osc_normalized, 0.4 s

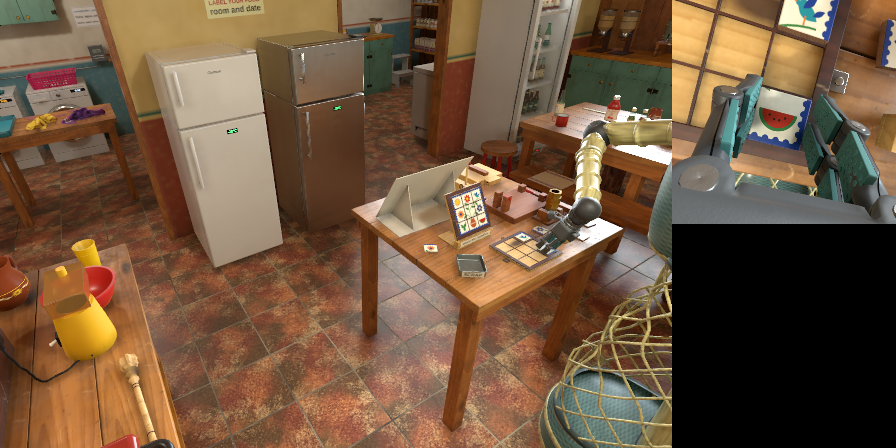R 459 44 42, 42 -6 -91, -14 -99 0, 51. Base. Camera -76 1477 1001, 68 -51 -53, -62 -78 -5

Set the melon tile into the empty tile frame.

[0.000, 0.000, 0.000, 0.000, 0.000, 0.000, -0.18, 0.000, 0.000, 0.000]
